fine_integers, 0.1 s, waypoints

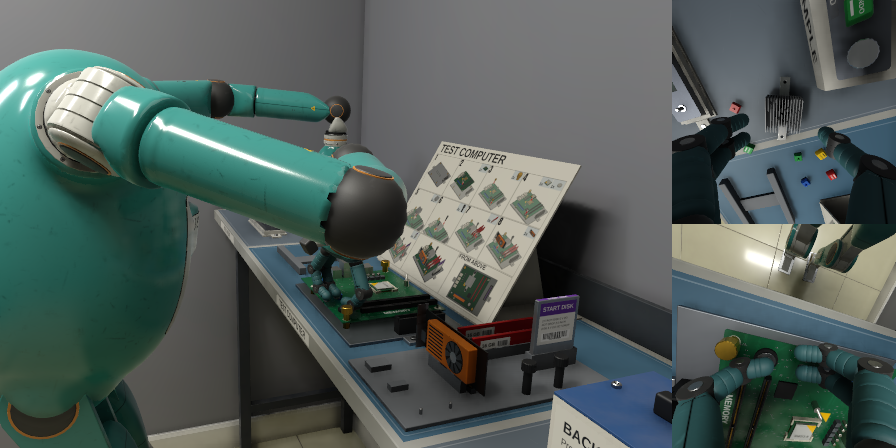R 366 -136 876, -4 12 -99, -34 93 13, 20, tips 0 -18 128, 12 18 130, -12 19 131. L 554 397 939, -1 1 -100, 94 -33 -1, 75, tips 0 47 145, 12 -46 146, -12 -46 147. Base. Camera 45 -966 1223, 35 91 -23, 94 -35 2
36616,-13627,87618,5360,-30748,-1954,1955,0,-1843,12797,1151,1776,13047,-1152,1867,13102,55431,39671,93863,-25562,-18062,-2,7538,0,4669,14549,1152,-4601,14649,-1151,-4558,14696,0,0,0

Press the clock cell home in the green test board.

36605,-13600,86790,5359,-30729,-1967,2028,0,-1848,12910,1152,1788,13039,-1152,1856,13110,55433,39654,93786,-25559,-18059,7,7523,0,4653,14544,1152,-4539,14688,-1152,-4548,14694,24,50,-4
